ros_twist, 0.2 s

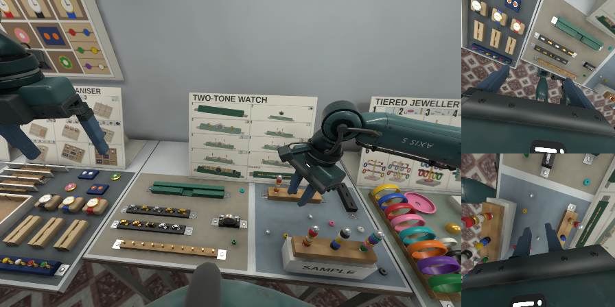R 370 -208 125, -4 16 -99, 95 30 1, 29. L 403 259 289, 1 0 -100, 0 -100 0, 110. Base. Camera 114 -10 494, 76 -9 -64, -11 -99 0

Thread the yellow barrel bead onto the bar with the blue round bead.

right_twist: {linear: {x: -0.083, y: 0.042, z: -0.019}, angular: {x: 0.12, y: 0.05, z: 1.30}}
right_gripper: {position: 0.029}
left_twist: {linear: {x: 0.000, y: 0.000, z: 0.000}, angular: {x: 0.00, y: 0.00, z: 0.00}}
left_gripper: {position: 0.110}
cmd_vel: {linear: {x: 0.000, y: 0.000}, angular: {z: 0.00}}
